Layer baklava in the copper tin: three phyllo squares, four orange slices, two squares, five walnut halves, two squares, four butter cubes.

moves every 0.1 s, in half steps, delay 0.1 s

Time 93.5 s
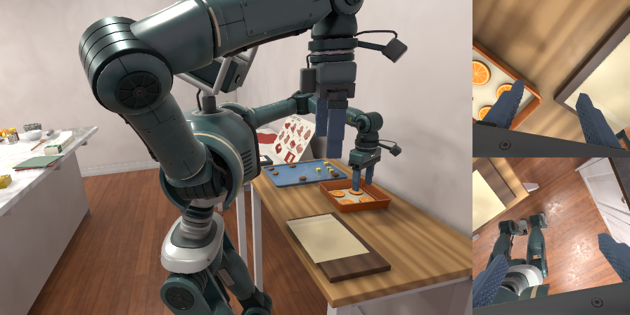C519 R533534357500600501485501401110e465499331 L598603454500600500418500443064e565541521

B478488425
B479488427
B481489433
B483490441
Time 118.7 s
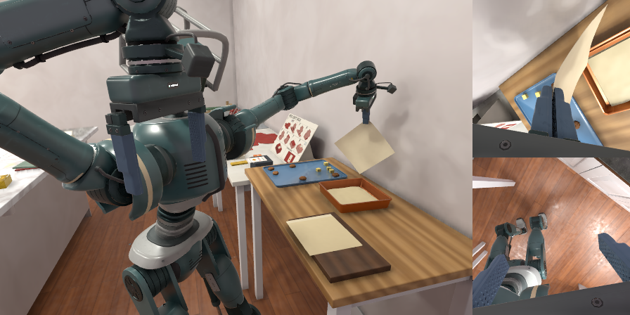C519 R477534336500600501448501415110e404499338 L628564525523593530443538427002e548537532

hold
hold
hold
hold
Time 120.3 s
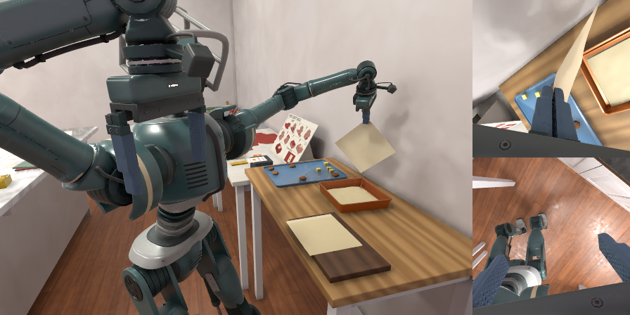C519 R477534336500600501448501415110e404499338 L628564525523593530443538427002e548537532

hold
hold
hold
hold
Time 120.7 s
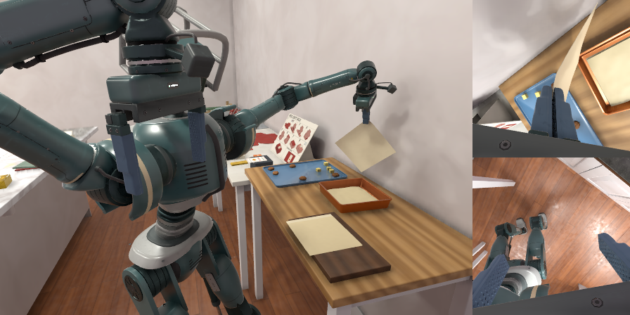C519 R477534336500600501448501415110e404499338 L628564525523593530443538427002e548537532

hold
hold
hold
hold
L496530495503500498500
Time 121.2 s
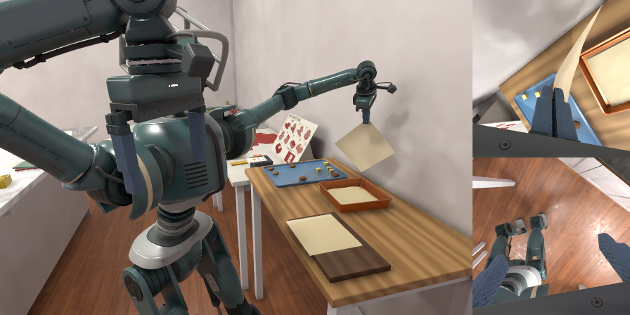C519 R477534336500600501448501415110e404499338 L628564525523593530443538427002e548537532

L493560488505500496500
L480572475505500496500
L467570458503500498500
L459570448503502498500
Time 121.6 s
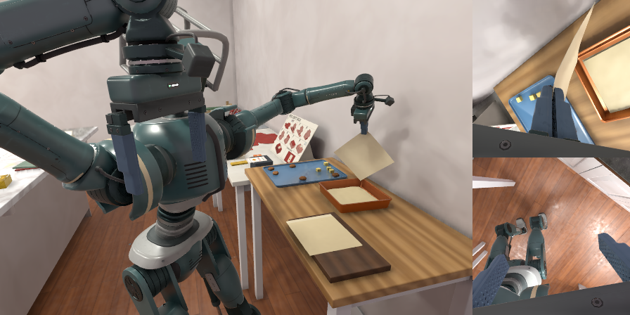C519 R477534336500600501448501415110e404499338 L625576521525591533445541428002e546542535

L459568445
L459568445500500497500
L458568447
L458566449502500499500
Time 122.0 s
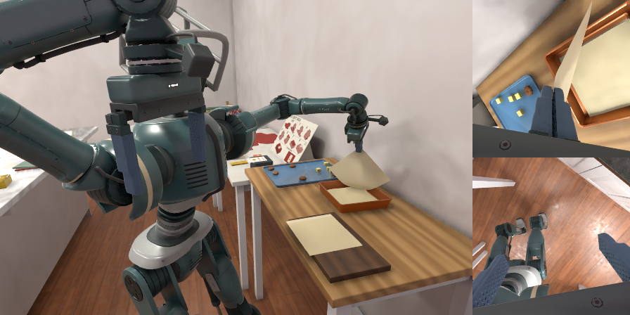C519 R477534336500600501448501415110e404499338 L616591509527590535445544429002e544548538

L459566448
L463562450502500499500e511512494
L467558455
L467558458
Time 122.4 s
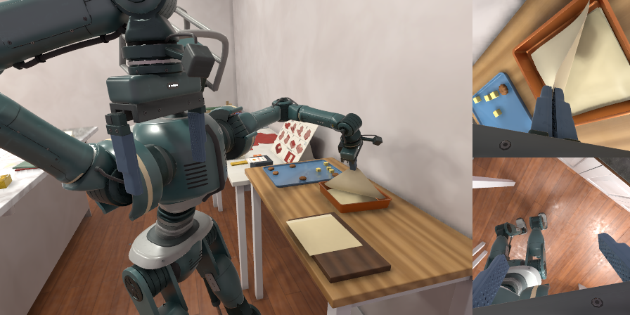C519 R477534336500600501448501415110e404499338 L608605498528589536446546430002e545550537

L468556459502500499500
L470556462
L474552467e518506484
L479546473e516512485
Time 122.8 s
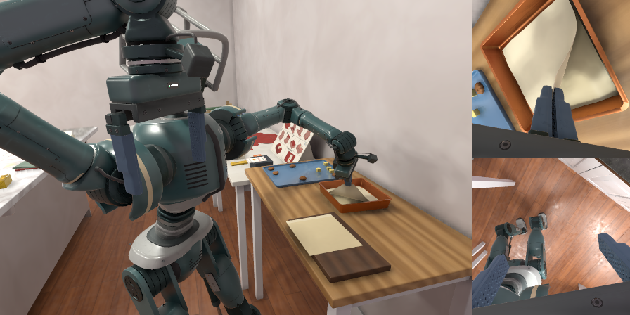C519 R477534336500600501448501415110e404499338 L601617490529588537446547430002e549551534

L483542478e515506483
L485540481
L488536484
L493524491
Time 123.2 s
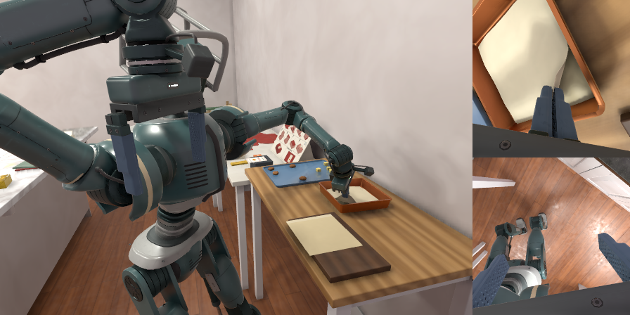C519 R477534336500600501448501415110e404499338 L598626485528588537446547430002e553552530

hold
L500500500
hold
L500500500500502500512
hold
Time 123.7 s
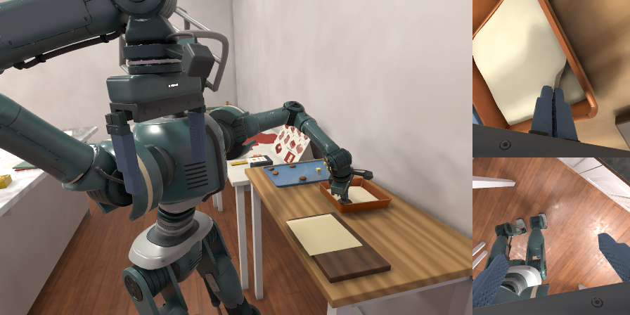C519 R477534336500600501448501415110e404499338 L597628485528588537446547430002e554553529

L500500500500500500500
hold
hold
hold
L494474492
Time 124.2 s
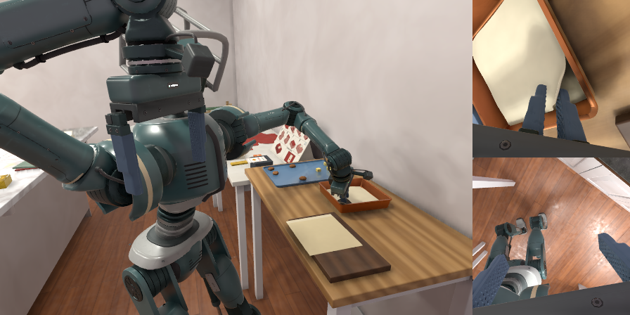C519 R477534336500600501448501415110e404499338 L597628485529588537446547430014e554553529

L488446484
L490418485
L494404489
L496410495
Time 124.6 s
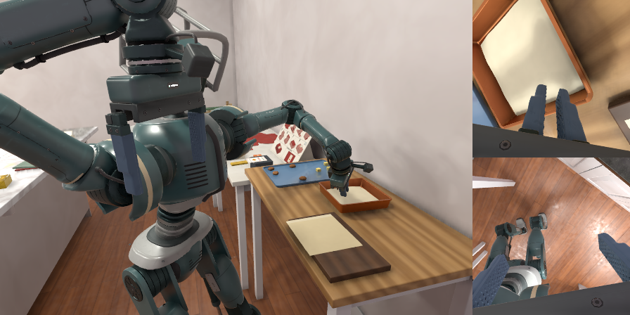C519 R477534336500600501448501415110e404499338 L595618482529588537446547430014e553551530

L500426500
L501458502
L500486500
hold
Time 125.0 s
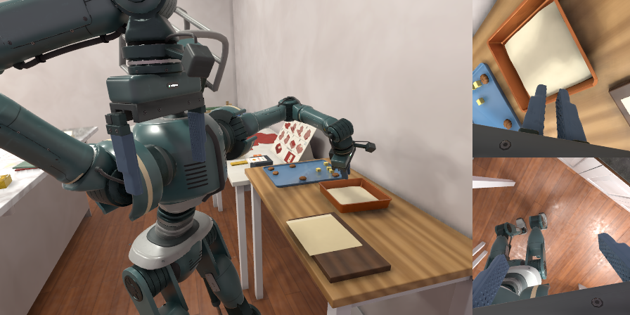C519 R477534336500600501448501415110e404499338 L595602482529588537446547430014e551549531

hold
B501501503
B504503513
B508505526
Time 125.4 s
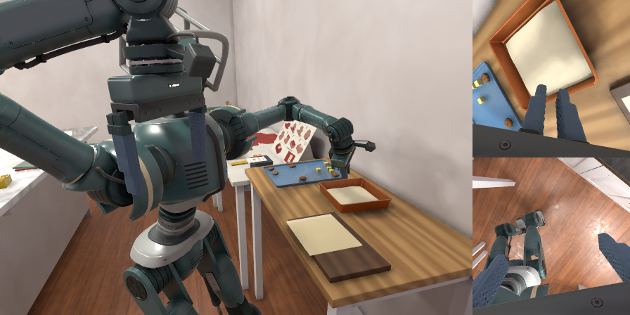C519 R478534336500600501448501414110e405499338 L595602483529588537446547430014e551549531

B512508540
B515511551
B518514561
B520515569
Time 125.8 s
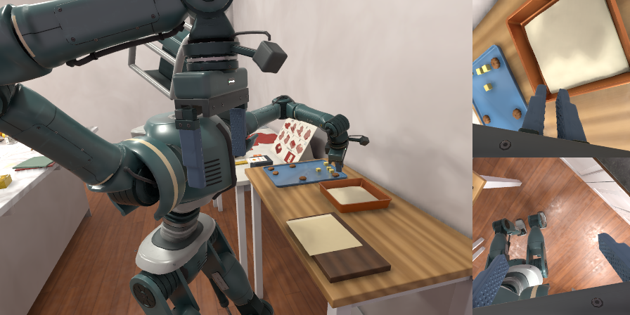C519 R497534340500600501460501409110e421499334 L594602501524588541456547424014e546549542

B521516574
B522517576
B522517575
B521516572
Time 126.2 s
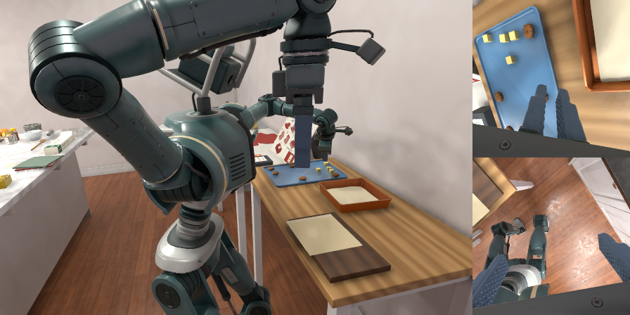C519 R529534354500600501481501402110e455499331 L589602532514588545474547416014e533549561

B519515566
B517513558
B514510548
B511508537
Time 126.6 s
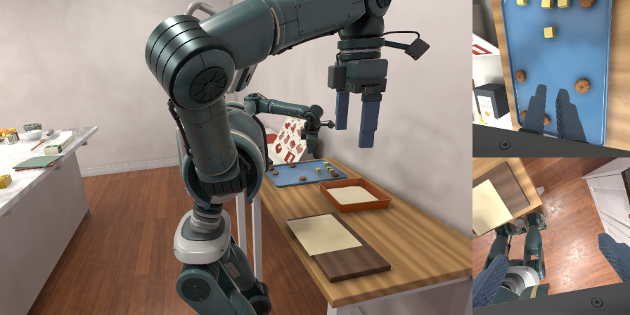C519 R553534372500600500500500400110e487499336 L578602558505588546490547412014e517549576

B507505523
B503502509
hold
hold
